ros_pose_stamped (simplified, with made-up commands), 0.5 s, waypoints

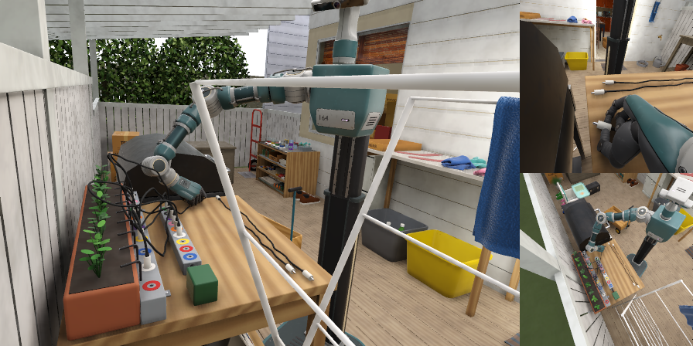R 310 -428 -5, -42 -28 -86, -56 83 0, 1, tips 19 35 105, 21 58 108, 6 44 63, -10 42 56, -22 41 51. Base. Camera 1053 484 421, -76 -61 -25, -64 77 6
pose: {position: {x: 0.3104, y: -0.4277, z: -0.0048}, orientation: {x: 0.285, y: -0.922, z: 0.076, w: 0.251}}
gripper: {position: 0.0008}
thumb: {thumb_x: 0.0187, thumb_y: 0.0353, thumb_z: 0.1052}
index: {index_x: 0.0209, index_y: 0.0577, index_z: 0.1078}
middle: {middle_x: 0.0063, middle_y: 0.0443, middle_z: 0.0632}
ring: {ring_x: -0.0103, ring_y: 0.0420, ring_z: 0.0562}
little: {little_x: -0.0218, little_y: 0.0415, little_z: 0.0509}
base: {forward: 0.0000, left: 0.0000, turn_left: 0.000}

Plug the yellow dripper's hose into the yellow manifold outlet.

pose: {position: {x: 0.3218, y: -0.4130, z: 0.0638}, orientation: {x: 0.232, y: -0.949, z: 0.096, w: 0.189}}
gripper: {position: 0.0000}
thumb: {thumb_x: 0.0185, thumb_y: 0.0416, thumb_z: 0.1027}
index: {index_x: 0.0200, index_y: 0.0505, index_z: 0.1042}
middle: {middle_x: 0.0063, middle_y: 0.0454, middle_z: 0.0622}
ring: {ring_x: -0.0105, ring_y: 0.0426, ring_z: 0.0555}
little: {little_x: -0.0213, little_y: 0.0411, little_z: 0.0513}
base: {forward: -0.0002, left: 0.0001, turn_left: 0.000}
